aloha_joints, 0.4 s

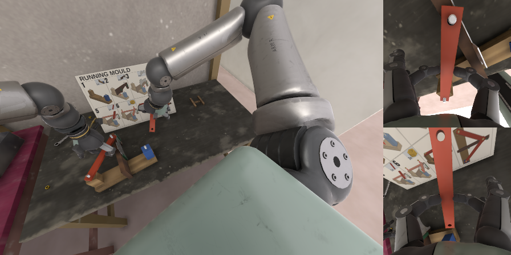R joints 121 39 -124 125 -59 -24 -67, 577 -182 141, 59 1 -81, -44 -84 -33, 19, tips 0 -19 128, 23 81 144, 0 17 129, -23 77 145. L joints 119 13 -128 98 -57 24 -145, 536 83 92, -1 3 -100, -73 -69 -1, 22, tips 0 21 128, 23 -86 141, 0 -19 130, -23 -87 141. Torso joints 687. Base. Camera 114 -49 587, 48 -39 -79, -63 -78 0
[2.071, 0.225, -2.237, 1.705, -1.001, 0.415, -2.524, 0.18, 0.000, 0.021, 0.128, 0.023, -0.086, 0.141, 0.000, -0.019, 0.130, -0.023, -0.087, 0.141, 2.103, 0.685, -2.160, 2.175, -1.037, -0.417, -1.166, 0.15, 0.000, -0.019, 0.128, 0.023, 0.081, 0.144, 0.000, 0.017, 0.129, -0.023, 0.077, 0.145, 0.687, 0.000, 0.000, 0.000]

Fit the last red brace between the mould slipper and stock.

[2.122, 0.234, -2.217, 1.711, -1.031, 0.463, -2.532, 0.28, 0.000, 0.027, 0.129, 0.023, -0.099, 0.133, 0.000, -0.026, 0.130, -0.023, -0.099, 0.133, 2.142, 0.603, -2.120, 2.163, -1.102, -0.216, -1.305, 0.03, 0.000, -0.012, 0.125, 0.023, 0.081, 0.144, 0.000, 0.006, 0.124, -0.023, 0.077, 0.145, 0.688, 0.000, 0.000, 0.000]
